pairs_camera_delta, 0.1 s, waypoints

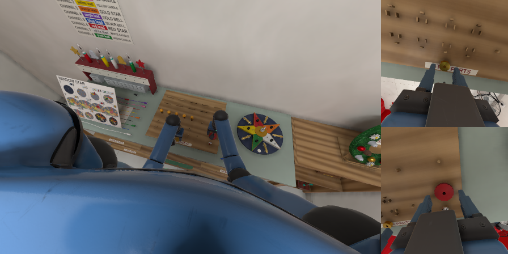R 159 47 907, 0 45 89, 96 25 -12, 68. L -91 71 894, 0 45 89, 96 24 -12, 44. Base. Camera 881, 0 -45 -89

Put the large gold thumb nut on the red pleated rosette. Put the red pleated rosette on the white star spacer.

R: position x=-1 y=+5 z=+11 rotation rx=+0.0 ry=-0.2 rz=-0.8 | L: position x=+0 y=+5 z=+11 rotation rx=+0.2 ry=+0.3 rz=-0.1 | base forward=+0 left=+0 turn_left=+0.0
